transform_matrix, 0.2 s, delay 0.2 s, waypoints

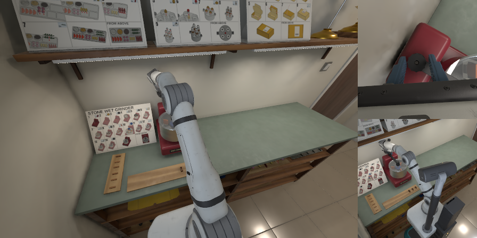R 785 -14 278, 25 -38 -89, -83 -55 0, 41. Base. Camera 7 127 731, 75 -21 -63, -27 -96 0
matrix: 0.493 -0.833 0.251 0.785 -0.741 -0.553 -0.381 -0.014 0.457 0.002 -0.890 0.278; gripper: 0.041
base: 0.000 0.000 0.000

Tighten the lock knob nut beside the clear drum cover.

matrix: 0.873 -0.194 0.447 0.784 -0.171 -0.981 -0.092 -0.015 0.456 0.004 -0.890 0.279
base: 0.000 0.000 -0.001
